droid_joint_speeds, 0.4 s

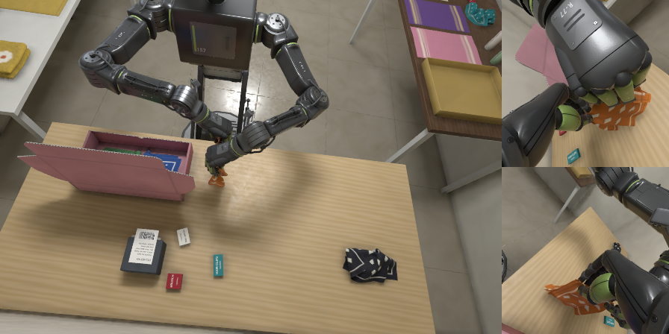R joints 94 20 -86 95 100 -59 -23, 445 68 237, 13 0 -99, -6 100 -1, 1, tips 13 34 124, 20 50 125, 3 49 126, -13 48 122, -28 49 109. L joints 80 31 -65 81 97 -75 -41, 544 76 233, 12 1 -99, -7 100 0, 0, tips 15 -41 125, 21 -56 126, 3 -54 126, -12 -49 122, -28 -50 109. Torso joints 427. Base. Camera 939 134 1082, -43 5 -90, -8 99 10

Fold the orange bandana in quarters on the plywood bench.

[0.15, -0.01, 0.13, -0.03, 0.09, -0.14, 0.11, 1.00, 0.000, 0.000, 0.000, 0.000, 0.000, 0.000, 0.000, 0.000, 0.000, 0.000, 0.000, 0.000, 0.000, 0.000, 0.000, 0.18, -0.09, 0.08, -0.13, 0.09, -0.21, -0.02, 1.00, 0.000, 0.000, 0.000, 0.000, 0.000, 0.000, 0.000, 0.000, 0.000, 0.000, 0.000, 0.000, 0.000, 0.000, 0.000, 0.000, 0.000, 0.000, 0.000]
